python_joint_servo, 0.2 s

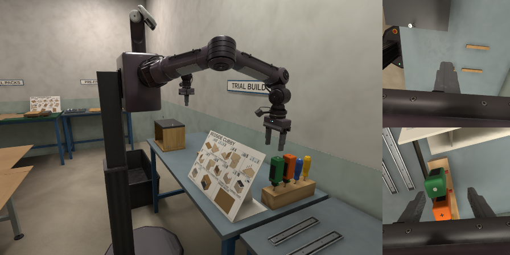R joints 115 60 -134 74 -72 18 -70, 509 -487 278, 0 1 -100, 14 99 1, 70. L joints 130 57 -127 112 -81 19 49, 445 291 367, 0 0 -100, 100 0 0, 0. Torso joints 880. Base. Camera -156 -1054 556, 42 88 -24, 90 -43 0
right.servo_j([2.008, 1.046, -2.335, 1.287, -1.256, 0.318, -1.221])
right.gripper.move(0.070)
left.servo_j([2.275, 0.991, -2.215, 1.949, -1.409, 0.324, 0.860])
left.gripper.move(0.000)
torso.move(0.880)
base.move(0.000, 0.000, 0.000)

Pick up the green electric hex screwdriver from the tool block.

right.servo_j([1.915, 1.039, -2.289, 1.186, -1.245, 0.316, -1.400])
left.servo_j([2.274, 0.990, -2.216, 1.948, -1.408, 0.323, 0.859])
